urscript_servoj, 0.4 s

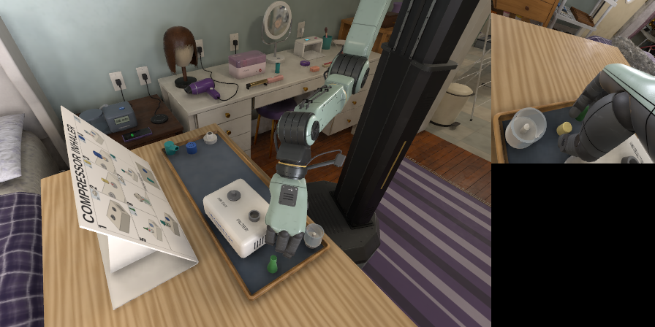R joints -45 25 71 13 -62 -22, 501 512 48, -1 0 -100, 43 90 0, 17, tips 19 30 149, 20 81 150, 8 52 90, -13 48 80. Torso joints 778. Camera 659 808 574, -14 -74 -66, -98 19 0
servoj([-0.7911, 0.4430, 1.2387, 0.2328, -1.0791, -0.3841])
rq_move(217)
set_thumb([0.019, 0.030, 0.149])
set_index([0.020, 0.081, 0.150])
set_middle([0.008, 0.052, 0.090])
set_ring([-0.013, 0.048, 0.080])
set_torso([0.778])

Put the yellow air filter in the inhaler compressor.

servoj([-0.7917, 0.4405, 1.2089, 0.2360, -1.0439, -0.3920])
rq_move(215)
set_thumb([0.020, 0.030, 0.149])
set_index([0.021, 0.081, 0.150])
set_ring([-0.014, 0.048, 0.080])
